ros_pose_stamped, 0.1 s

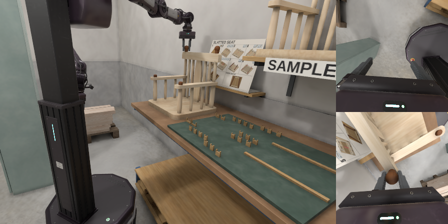R 714 -294 1157, 2 0 -100, -52 85 -1, 31. L 187 270 758, -1 23 -97, -29 -93 -22, 110. Base. Camera -656 -797 1162, 86 40 -32, 43 -90 3
right_pose: {position: {x: 0.7137, y: -0.2940, z: 1.1570}, orientation: {x: -0.270, y: 0.963, z: -0.005, w: 0.009}}
right_gripper: {position: 0.0313}
left_pose: {position: {x: 0.1867, y: 0.2696, z: 0.7580}, orientation: {x: -0.983, y: 0.146, z: 0.020, w: 0.113}}
left_gripper: {position: 0.1100}
base: {forward: 0.0000, left: 0.0000, turn_left: 0.000}

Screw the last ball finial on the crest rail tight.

right_pose: {position: {x: 0.7132, y: -0.2936, z: 1.1559}, orientation: {x: -0.037, y: 0.999, z: -0.002, w: 0.011}}
right_gripper: {position: 0.0000}
left_pose: {position: {x: 0.1870, y: 0.2695, z: 0.7580}, orientation: {x: -0.983, y: 0.146, z: 0.020, w: 0.113}}
base: {forward: -0.0001, left: -0.0003, turn_left: 0.000}
